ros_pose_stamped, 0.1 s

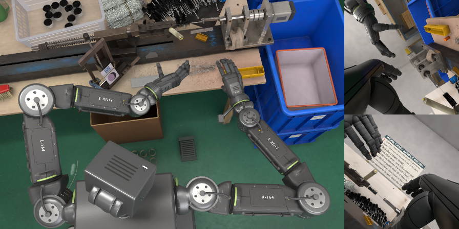R 496 -349 970, 75 18 -64, 63 14 77, 81, tips 13 -10 103, 18 89 104, 3 90 105, -11 90 102, -24 88 86. L 528 -180 1010, 97 -16 -19, 15 99 -2, 81, tips 13 10 103, 18 -89 104, 3 -90 105, -11 -90 102, -24 -88 86. Base. Camera 0 -175 1983, 34 1 -94, -8 -100 -4
right_pose: {position: {x: 0.4956, y: -0.3493, z: 0.9697}, orientation: {x: 0.564, y: 0.709, z: 0.332, w: 0.262}}
right_gripper: {position: 0.0806}
right_thumb: {thumb_x: 0.0126, thumb_y: -0.0104, thumb_z: 0.1033}
right_index: {index_x: 0.0177, index_y: 0.0890, index_z: 0.1043}
right_middle: {middle_x: 0.0033, middle_y: 0.0896, middle_z: 0.1053}
right_ring: {ring_x: -0.0105, ring_y: 0.0899, ring_z: 0.1022}
right_little: {little_x: -0.0236, little_y: 0.0879, little_z: 0.0857}
left_pose: {position: {x: 0.5278, y: -0.1804, z: 1.0101}, orientation: {x: 0.052, y: 0.768, z: -0.058, w: 0.635}}
left_gripper: {position: 0.0806}
left_thumb: {thumb_x: 0.0127, thumb_y: 0.0104, thumb_z: 0.1033}
left_index: {index_x: 0.0177, index_y: -0.0891, index_z: 0.1042}
left_middle: {middle_x: 0.0034, middle_y: -0.0896, middle_z: 0.1052}
left_ring: {ring_x: -0.0105, ring_y: -0.0901, ring_z: 0.1021}
left_little: {little_x: -0.0236, little_y: -0.0879, little_z: 0.0857}
base: {forward: 0.0000, left: 0.0000, turn_left: 0.000}

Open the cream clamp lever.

right_pose: {position: {x: 0.5046, y: -0.3446, z: 0.9677}, orientation: {x: 0.564, y: 0.709, z: 0.332, w: 0.262}}
right_gripper: {position: 0.0779}
right_thumb: {thumb_x: 0.0126, thumb_y: -0.0039, thumb_z: 0.1043}
right_index: {index_x: 0.0177, index_y: 0.0825, index_z: 0.1053}
right_middle: {middle_x: 0.0033, middle_y: 0.0831, middle_z: 0.1053}
right_ring: {ring_x: -0.0105, ring_y: 0.0834, ring_z: 0.1022}
right_little: {little_x: -0.0236, little_y: 0.0829, little_z: 0.0887}
left_pose: {position: {x: 0.5312, y: -0.1806, z: 1.0099}, orientation: {x: 0.052, y: 0.769, z: -0.058, w: 0.635}}
left_gripper: {position: 0.0786}
left_thumb: {thumb_x: 0.0127, thumb_y: 0.0044, thumb_z: 0.1043}
left_index: {index_x: 0.0178, index_y: -0.0826, index_z: 0.1053}
left_middle: {middle_x: 0.0034, middle_y: -0.0826, middle_z: 0.1052}
left_ring: {ring_x: -0.0105, ring_y: -0.0831, ring_z: 0.1021}
left_little: {little_x: -0.0236, little_y: -0.0829, little_z: 0.0887}
